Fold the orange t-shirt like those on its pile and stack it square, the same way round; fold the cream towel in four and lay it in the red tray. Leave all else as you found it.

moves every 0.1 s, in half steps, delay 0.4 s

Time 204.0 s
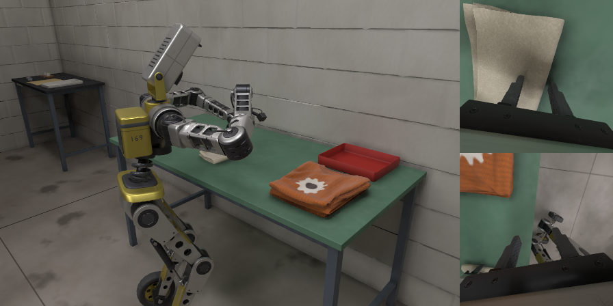C521 R512620566500600500455500411059e504588498 L499672677487597518558522422046e453599713

L498506501
hold
hold
L497506503503500503494
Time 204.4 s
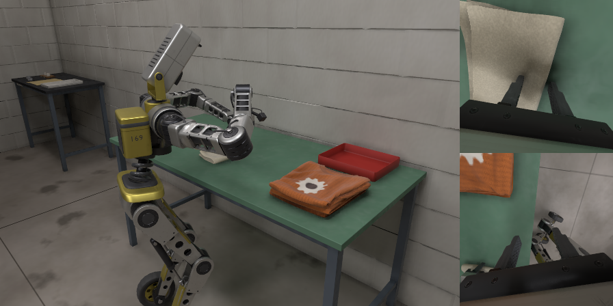C521 R512620566500600500455500411059e504588498 L499673677487597518558522422046e454600713

L495504506506500506489
L494506506509500508500
L495504506508502506493
L494504506508502506500
L494504508508500506495
L494504508509498508500
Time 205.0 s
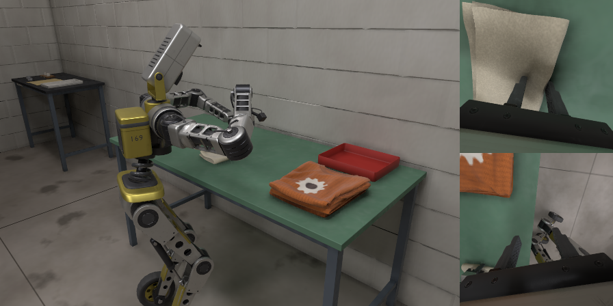C521 R512620566500600500455500411059e504588498 L499673678485597521558526423036e455600712

L495504506511500509496
L495504506514500510500
L495504506514500510494
L494506506514500512500
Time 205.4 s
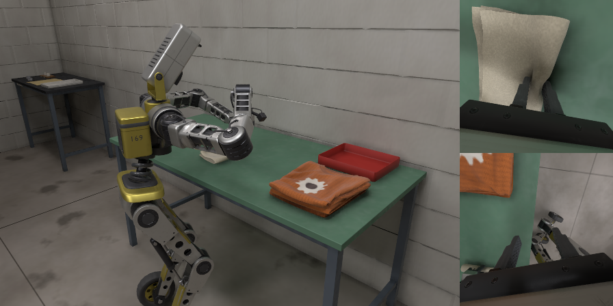C521 R512620566500600500455500411059e504588498 L498673679481594527556533424025e457600710

L494504506517500514493
L492506509520500517500
L494506508522500516492e529498466
L492506509514500512492e523490474
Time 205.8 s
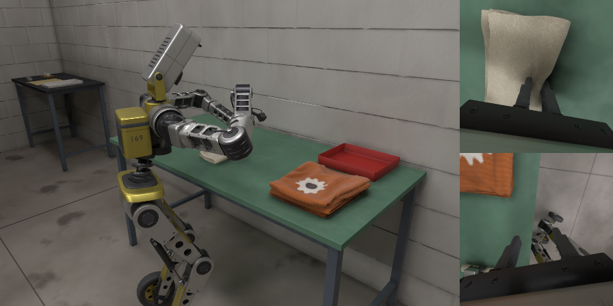C521 R512620566500600500455500411059e504588498 L498673680474590536553544428018e461600707

L494504508506500505493e508496491
L494506508503500501493e497504503
L497504503500500500495e500504500
L498504501500500500495
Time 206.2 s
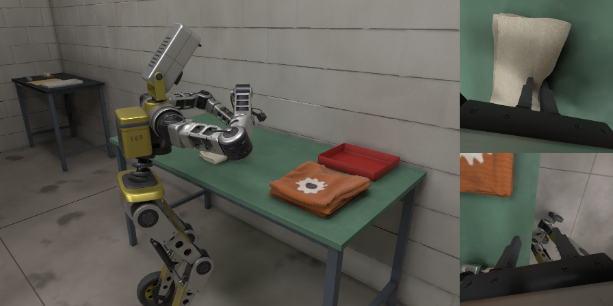C521 R512620566500600500455500411059e504588498 L497673680466581547548558435014e467601700

L499504503500500500495
hold
L498504501
L498500501
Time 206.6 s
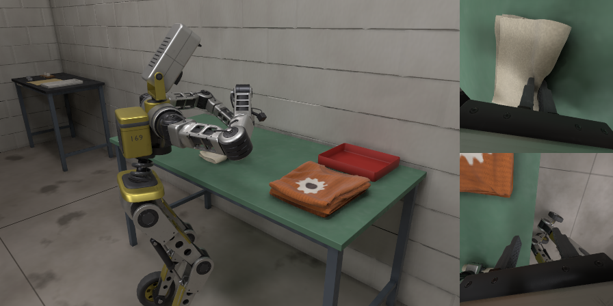C521 R512620566500600500455500411059e504588498 L497673681465580549548560436010e468600699

L497480503e501476502
L495458506e498456507
L495446506e494452508
L495442506501500502500e495448504
L496440508501502502500e494444502
L497438509501506502500e487444506
